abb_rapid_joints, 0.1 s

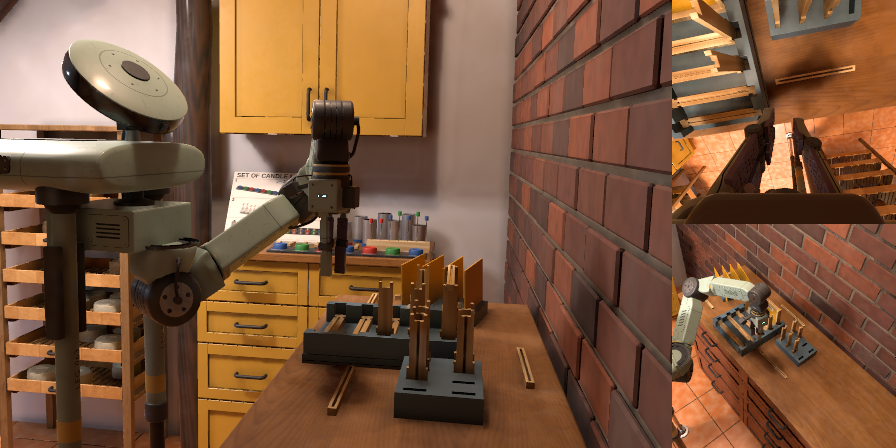R joints -55 118 55 104 52 112 115, 588 -48 195, 0 -1 -100, 0 -100 1, 24. Torso joints 610. Base. Camera 999 -1175 411, -33 94 -12, 94 34 2
MoveAbsJ [-55.2,117.7,55.2,103.9,51.7,111.8,114.7], vmax, fine, tool0;
g_MoveTo 23.6;
Set_torso [610.4];
Set_base [0.0,0.0,0.0];

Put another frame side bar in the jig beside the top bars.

MoveAbsJ [-54.2,117.5,56.5,102.2,53.0,111.9,115.6], vmax, fine, tool0;
Set_base [-0.2,0.0,0.0];
